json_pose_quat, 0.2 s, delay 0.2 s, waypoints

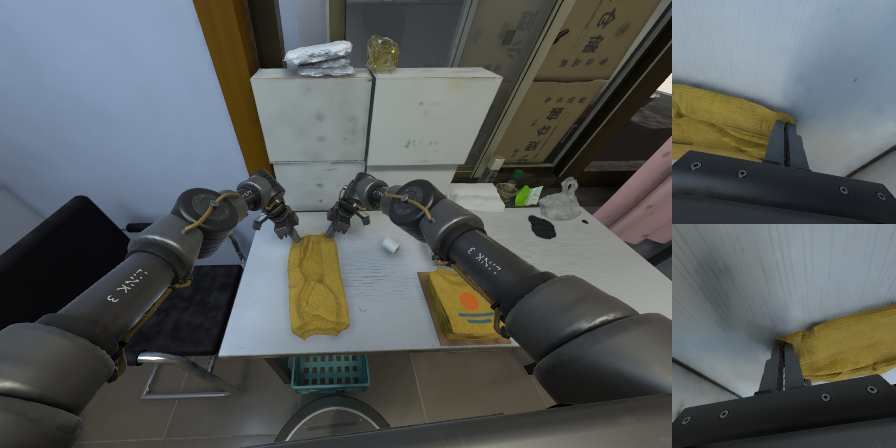R 698 -35 19, 3 44 -90, -100 5 -1, 5. L 686 86 18, 0 -31 -95, 100 -1 0, 3. Base. Camera 129 -8 649, 70 -7 -71, -9 -100 0
{"right": {"position": [0.698, -0.035, 0.019], "rotation": [0.167, -0.672, 0.704, 0.154], "gripper": 0.005}, "left": {"position": [0.686, 0.086, 0.018], "rotation": [0.111, 0.701, 0.695, -0.113], "gripper": 0.003}, "base": [0.000, 0.000, 0.000]}

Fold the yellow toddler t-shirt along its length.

{"right": {"position": [0.695, -0.035, 0.015], "rotation": [0.164, -0.673, 0.704, 0.156], "gripper": 0.006}, "left": {"position": [0.684, 0.086, 0.014], "rotation": [0.110, 0.702, 0.695, -0.111], "gripper": 0.000}, "base": [0.000, 0.000, 0.001]}
